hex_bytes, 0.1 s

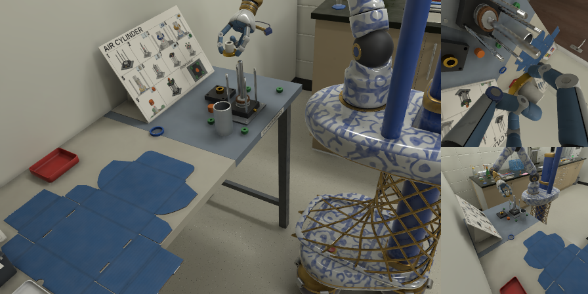R -16 559 1222, -41 63 -66, -34 -78 -53, 47, tips 0 29 102, 30 14 147, -29 14 147. Base. Camera 1580, -6 61 79, 100 10 0

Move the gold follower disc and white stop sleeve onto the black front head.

750733858800800800C5C800800800800800800800800800800800800
